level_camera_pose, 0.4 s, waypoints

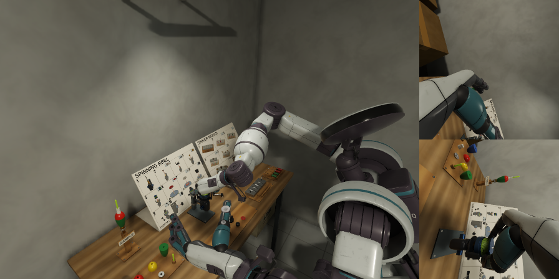R -43 650 853, -20 68 71, -97 -3 -24, 23, tips 21 27 153, 22 88 154, 9 54 86. L -33 408 436, -14 -12 98, 97 -24 11, 119, tips 21 14 152, 30 -130 154, 6 -130 154. Base. Camera 817, -1 41 91, 100 3 0
R489663463480568571403497476023t500500500i500500500m500500500 L492602359486488598597476511119t500500500i500500500m500500500 B500500500

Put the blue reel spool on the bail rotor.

R489663464481568571403498476022t501500500m500500501 L492602359486487598597477511119 B500500501
